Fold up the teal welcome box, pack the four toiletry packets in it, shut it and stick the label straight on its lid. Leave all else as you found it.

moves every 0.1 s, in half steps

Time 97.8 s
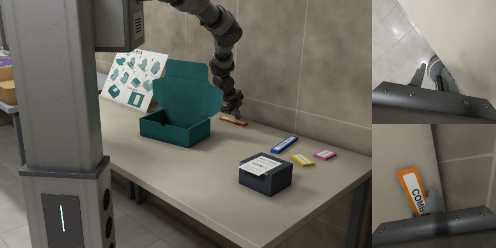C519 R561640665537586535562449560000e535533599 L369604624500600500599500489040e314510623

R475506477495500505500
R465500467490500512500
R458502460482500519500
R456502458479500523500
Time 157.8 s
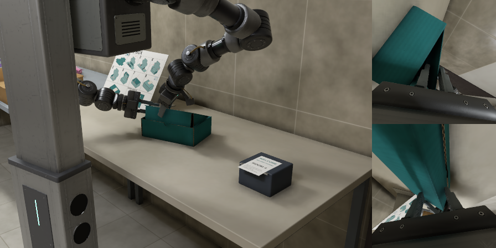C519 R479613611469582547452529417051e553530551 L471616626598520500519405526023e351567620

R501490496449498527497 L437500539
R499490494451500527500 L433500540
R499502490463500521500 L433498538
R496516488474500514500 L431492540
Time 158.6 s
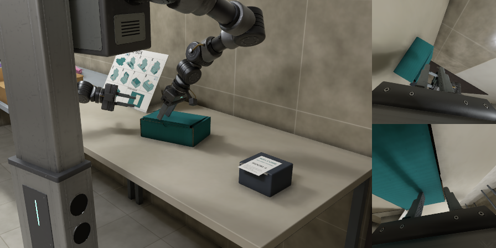C519 R478619608454586520450493413048e549528557 L446612640598520498520406526022e333555624

R500516498
R502512500
R502510500
hold
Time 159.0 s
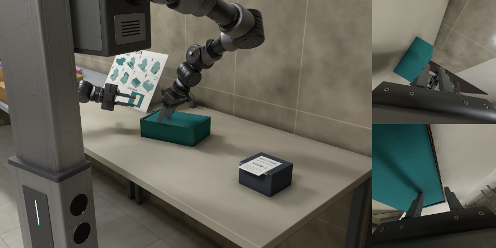C519 R478621608453586520450493413051e548529556 L447612640598520498519405526022e333555624

hold
hold
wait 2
R503468492500500500479e514474500 L507494495511508521513
R505438481e529454494 L515486490522516541500
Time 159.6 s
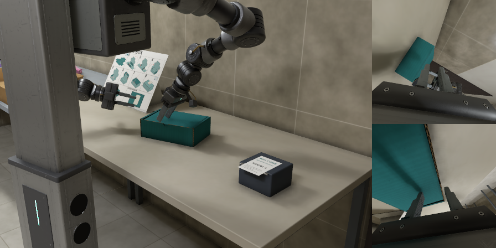C519 R478618607454586520450494413051e549528556 L448611640596527497527406522024e333554625

R515428464507502495500 L516480486528520553500
R526448444514504488500 L514482482528522555500
R541470419523506481500 L512480484530522554500
R553484404531506473500 L514478486530522556500e556450567
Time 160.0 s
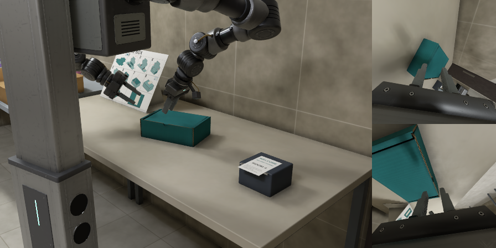C519 R484608596463587531448508415030e558521549 L450608637580560493560420499035e336543636

R559496391535506473500 L512478486528522557500
R561500388535506473500e554540357 L512478488528522555500
R556504397531506475500 L509478491525520551500
R550502408527506478500 L509480493523518545500
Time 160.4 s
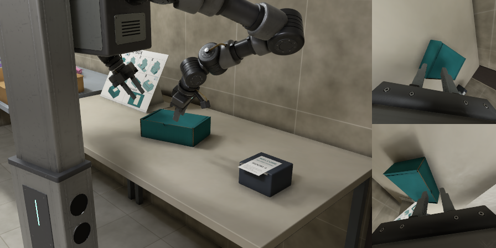C519 R495608576479584551448535422030e569528523 L452604635554584497581447477035e351535648

R545502415525506480500 L507482493520516542500
R545500417525506480500 L507482495520514540500
R547500419525506478500 L507482493520514540500
R552500414527508478500 L507480491520516542500e649438523
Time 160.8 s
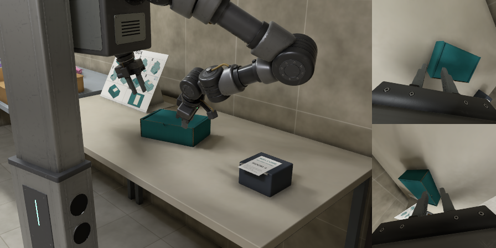C519 R503608560491577563451552430030e567540486 L453600634531595505589473463035e374528655

R559502403531508475500 L509476491523518547500e678406515
R567500389536508471500 L508476497523516547500e674396504
R572498383538510466500 L504484499517510532500e613430496
R570496381538510466500 L500494498
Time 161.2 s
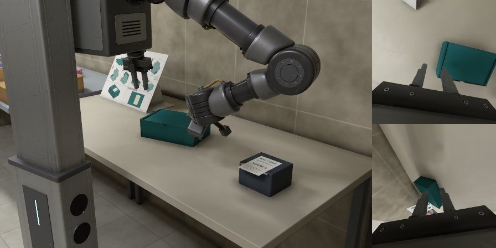C519 R515608538507562578459573446030e559540457 L455596633509598516588500452035e402512657

R562494382536508467500
R558494383536508469500
R560494382538508468500e456492432
R560496382536508471500e443498427
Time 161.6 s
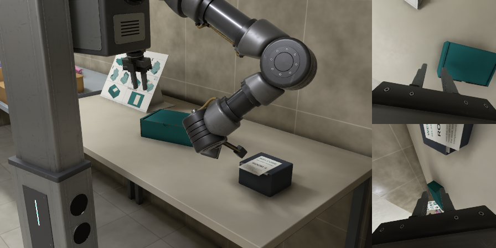C519 R527607516522540589473590467030e553536444 L454597634508598515588500453035e403512657

R555494389533506473500e438504432
R547494400529506476500e433510439
R541494407529506476500e414514431
R541494407529506476500e390516425
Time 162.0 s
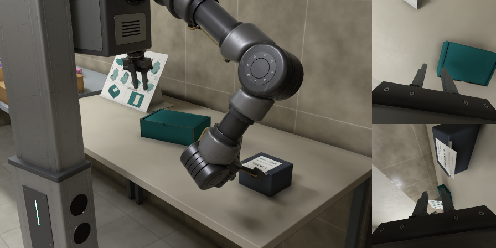C519 R536606498530518594487598486030e540537431 L455597633508598515588500453035e403512657

R542494409525506478500e379520430
R527496434516504486500e413516456
R511500466
R501502492502502498500
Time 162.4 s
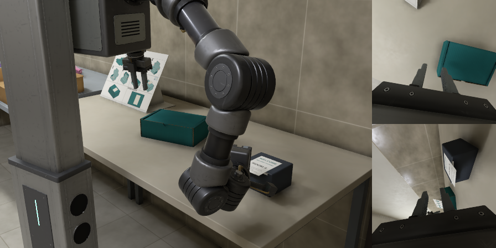C519 R541605487532506594495600496030e524539422 L454596633508598515588500453035e403512657

R500502500
hold
hold
hold
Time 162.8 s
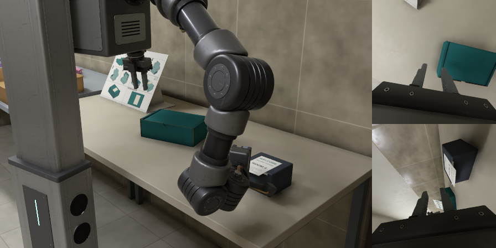C519 R541605487533506594495600496030e524540422 L454596633508598515588500453035e403512657

R498500498
hold
hold
R500500500
hold
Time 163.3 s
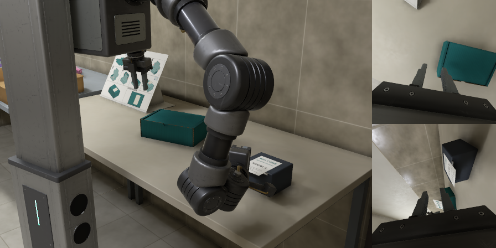C519 R541605487533506594495600496030e524540422 L454597633508598515588500453035e403512657

hold
R503528506e474520502
R504558512e449544507
R506576517e435560515
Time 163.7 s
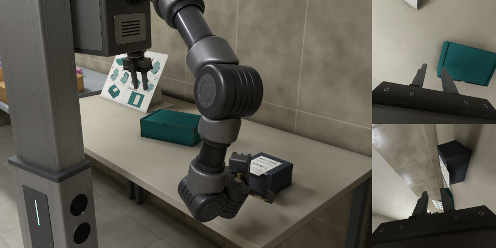C519 R541612488533506594495600496030e519544422 L455597633508598515588500453035e403512657

R509574523e445558524
R515556536e472546528
R519540548
R516520544 L500500500
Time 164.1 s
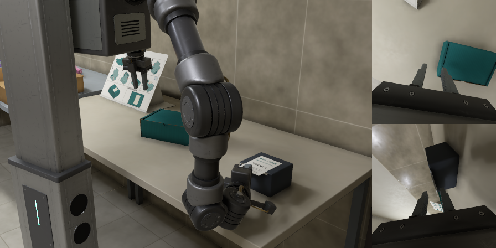C519 R544622496533505594495600496030e512554427 L454596633508598515588500453035e403511657

R510508531
R507502519
R504500514
R503498510
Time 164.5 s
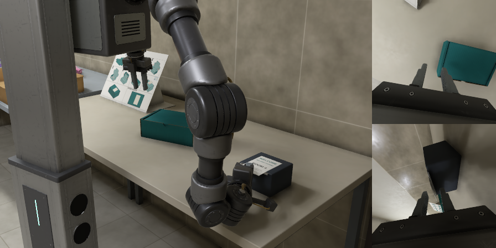C519 R546623499533506594495600496030e514555429 L454596633508598515588500453035e403511657

hold
hold
hold
hold
R500500500500498500470
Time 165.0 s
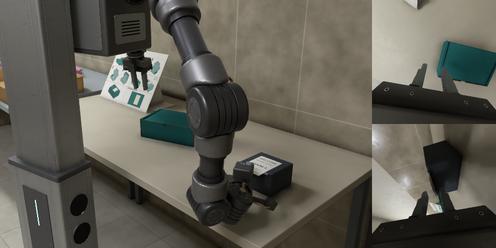C519 R546622500533506594495600496030e515554429 L454596633508598515588500453035e403511657

hold
R500500500
hold
hold
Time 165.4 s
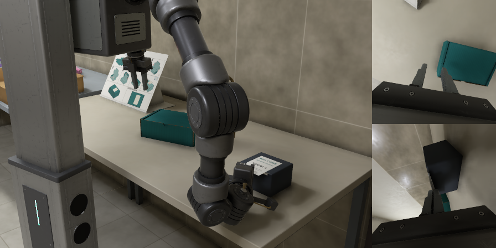C519 R546622500532506595495600496001e515554429 L454596633508598515588500453035e403511657

hold
hold
hold
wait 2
R500496500
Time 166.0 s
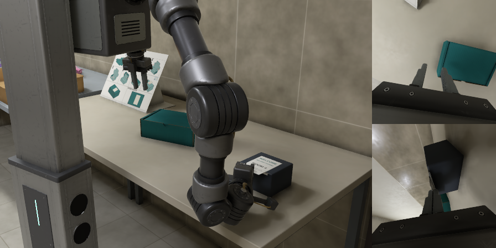C519 R546622500532505595495600496000e515555429 L454596633508598515588500453035e403511657

R498482498
R498464498
R495452497
R490448501
